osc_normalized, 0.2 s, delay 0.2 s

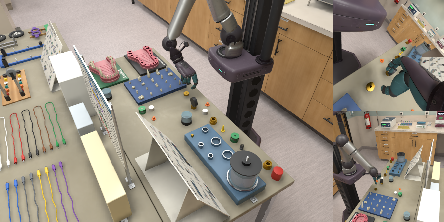R 332 69 99, 0 1 -100, -46 89 0, 47, tips 15 15 125, 23 78 126, 7 78 125, -10 40 66, -21 39 60. Base. Camera 792 1080 923, -23 -70 -67, -94 35 -5

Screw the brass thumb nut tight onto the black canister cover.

[0.002, -0.011, -0.073, 0.000, 0.000, 0.000, 0.01, 0.000, 0.000, 0.000, 0.000, 0.000, 0.000, 0.000, 0.000, 0.000, 0.000, 0.000, 0.000, 0.000, 0.000, 0.000, 0.000, 0.000, 0.000]
